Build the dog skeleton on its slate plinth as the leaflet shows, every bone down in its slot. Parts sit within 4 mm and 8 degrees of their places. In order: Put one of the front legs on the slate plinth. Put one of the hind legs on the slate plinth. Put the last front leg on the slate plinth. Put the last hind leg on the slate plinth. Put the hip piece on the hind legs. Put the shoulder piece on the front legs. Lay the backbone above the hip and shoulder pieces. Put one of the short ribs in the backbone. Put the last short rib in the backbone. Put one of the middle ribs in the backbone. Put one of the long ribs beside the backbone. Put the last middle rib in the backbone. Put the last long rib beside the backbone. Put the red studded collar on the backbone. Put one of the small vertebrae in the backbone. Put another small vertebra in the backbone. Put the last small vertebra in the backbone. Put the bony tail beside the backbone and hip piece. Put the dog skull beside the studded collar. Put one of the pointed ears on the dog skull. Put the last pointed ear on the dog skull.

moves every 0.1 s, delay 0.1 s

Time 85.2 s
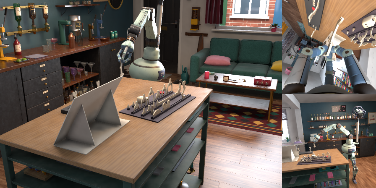C519 R462604726466571438587499451001t500488646i506504645m495504645e510539844

R447500499500498500500
R446500499
R446501499499499501500
R447502499499499501500
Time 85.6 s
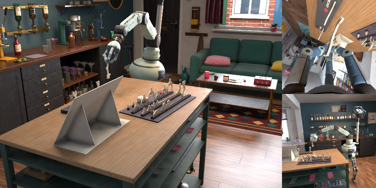C519 R439603726467571438588499452001t500488646i506504645m495504645e496548841

R450504499500499500500
R457511499500499500500
R468523499
R481534499
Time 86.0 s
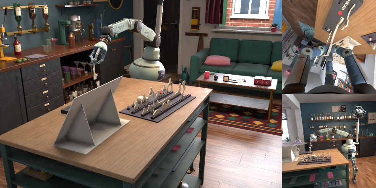C519 R419607726468571438589499454001t500488646i506504645m495504645e484563838

R492544498
R498547498
R500543499
R500534500
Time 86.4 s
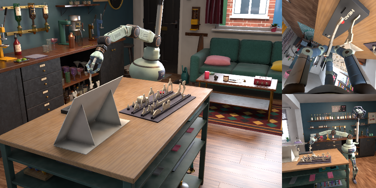C519 R415626725468571437589500454001t500488646i506504645m495504645e482571836

R500521500
R501511500500499500500
R501504500
hold
